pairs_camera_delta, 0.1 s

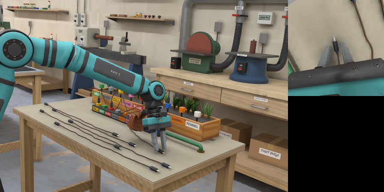R 64 204 1313, 14 99 -9, -83 7 -55, 29. Camera 505, 6 -97 -22

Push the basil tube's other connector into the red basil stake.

position x=+0 y=+9 z=+2 rotation rx=+0.1 ry=+0.0 rz=+0.0
